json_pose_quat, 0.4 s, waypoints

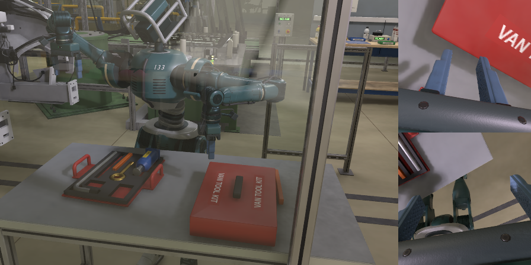R 350 -226 343, 0 0 -100, 0 -100 0, 110. L 330 401 123, -1 0 -100, 83 56 -1, 32. Base. Camera 1366 865 641, -84 -41 -36, -45 89 2
{"right": {"position": [0.350, -0.226, 0.343], "rotation": [0.000, -1.000, 0.000, 0.000], "gripper": 0.110}, "left": {"position": [0.330, 0.401, 0.123], "rotation": [0.005, -0.467, -0.884, 0.002], "gripper": 0.032}, "base": [0.000, 0.000, 0.000]}

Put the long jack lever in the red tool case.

{"right": {"position": [0.349, -0.226, 0.343]}, "left": {"position": [0.296, 0.461, 0.123], "rotation": [0.006, -0.266, -0.964, -0.001]}}
